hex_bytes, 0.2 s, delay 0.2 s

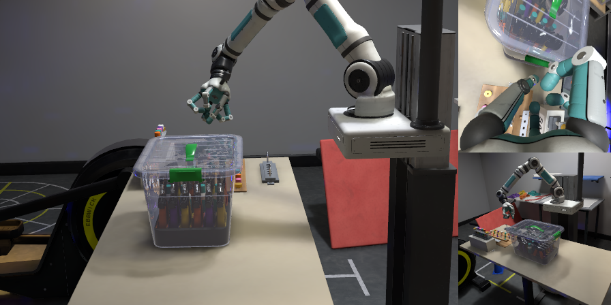R -80 459 2122, -22 71 -66, -83 22 51, 20, tips 0 0 147, 26 -8 108, 16 22 109, -16 22 109, -26 -8 108. Base. Camera 718, -1 26 97, 100 3 0

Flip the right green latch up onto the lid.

6338979E580F84E7EDDEF800800800800800800800800800800800800800800800800800800
